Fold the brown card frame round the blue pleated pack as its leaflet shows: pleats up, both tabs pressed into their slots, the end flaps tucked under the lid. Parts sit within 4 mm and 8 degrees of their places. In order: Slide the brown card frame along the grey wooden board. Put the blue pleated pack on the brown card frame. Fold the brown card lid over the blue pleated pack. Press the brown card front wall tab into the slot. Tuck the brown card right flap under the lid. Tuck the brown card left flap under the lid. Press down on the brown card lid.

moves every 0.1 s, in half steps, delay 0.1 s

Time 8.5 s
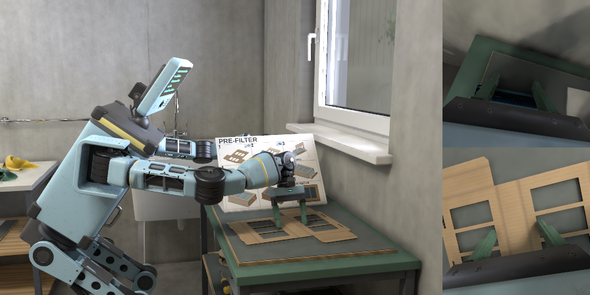C510 R558633586514592465407500464087e489590558 L578629727556581514523500403069e474598741

R472498445500468500500e472504411 L456502482498506510500
R475498445500468500500e469498416 L456502482496506511500
R476498447499468498500 L457502486498506510500
R477500448499468498500 L456502485498508510500
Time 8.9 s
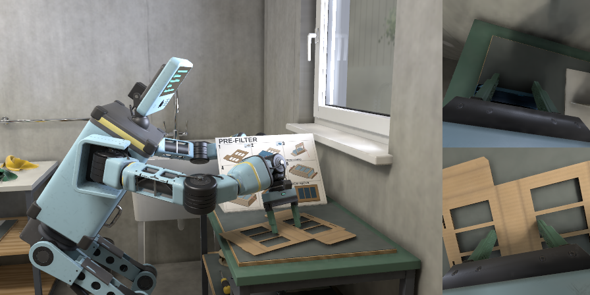C510 R552633574523592469418500442087e482591539 L569629723551585510519500402069e470599746

R477500448499468498500 L454502486499506511500
R480500451499468498500 L456502485499506511500
R480500451500468500500 L456502488499506511500
R481498453500468500500 L456502488498506513500
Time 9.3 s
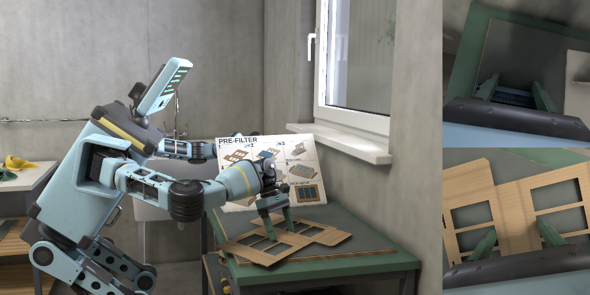C510 R547633563530592475435500424087e474591525 L559629720545589507514501401069e467600750

R484498453499468498500 L456502488496506511500
R484498456499468498500 L456502488498506510500
R484500456499468498500 L455502490501506510500
R485500458499468498500 L455500490499506511500
